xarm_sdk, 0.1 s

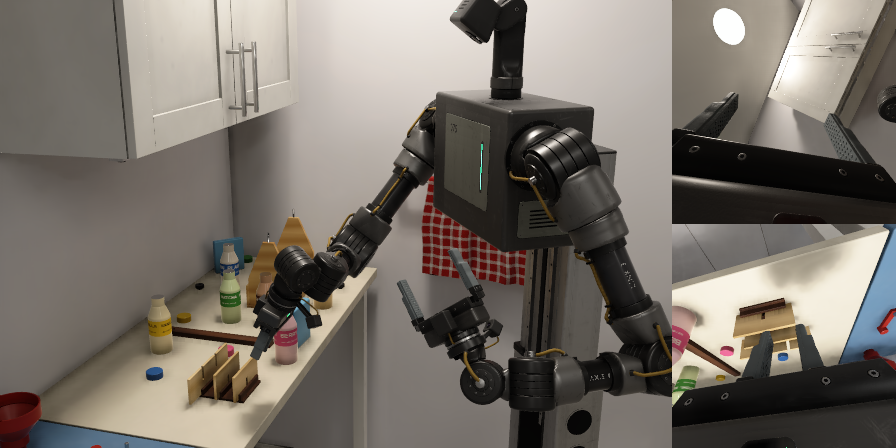R 564 -49 134, 36 -21 -91, 52 85 1, 30. L 300 238 381, 26 -59 77, 56 -55 -62, 110. Base. Camera 757 1384 824, -24 -93 -28, -97 25 -1
right.set_servo_cartesian([563.9, -49.4, 133.6, 179.5, 24.9, 148.5])
right.set_gripper_position(233)
left.set_servo_cartesian([300.0, 238.1, 381.0, -38.8, 10.8, -142.8])
left.set_gripper_position(850)
base.move(0.0, 0.0, 0.0)

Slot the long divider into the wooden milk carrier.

right.set_servo_cartesian([568.9, -52.6, 131.3, 179.7, 24.1, 146.8])
left.set_servo_cartesian([302.7, 238.8, 380.2, -38.8, 10.7, -142.9])
